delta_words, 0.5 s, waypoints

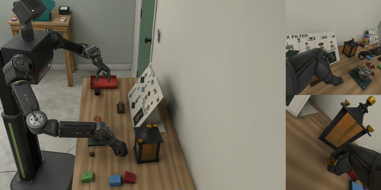R -50 1059 998, 0 100 0, 100 0 2, 16, tips 13 25 104, 20 55 105, 5 53 104, -8 34 51, -17 33 46. L -183 844 1391, -6 71 -70, -100 0 8, 37, tips 12 -5 105, 13 -73 106, 6 -37 62, -8 -33 55, -18 -32 50. Base. Camera 1096, 4 56 83, 100 -7 0

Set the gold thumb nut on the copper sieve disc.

R left 60 up 80 away 50 ccw 19 close 15t503525490i498486496m500489496r500501497l500501497 L right 0 open 1t500500500i500500500m500500500r500500500l500500500 B500500500
